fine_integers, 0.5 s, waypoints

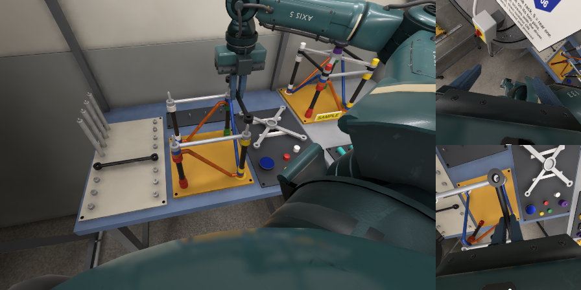R 400 -401 241, 0 0 -100, -50 -86 0, 10. L 108 322 525, 54 -2 -84, 9 -99 8, 110. Base. Head -42 48. Camera 88 -53 553, 50 -45 -74, -67 -74 0
39986,-40131,24063,-30303,8164,2,993,10750,32184,52465,29618,1723,8620,11000,0,0,0,-7328,8382

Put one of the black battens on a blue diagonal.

39869,-40108,20286,-30308,8162,23,0,10750,32183,52464,29618,1724,8619,11000,8,2,0,-7304,8379
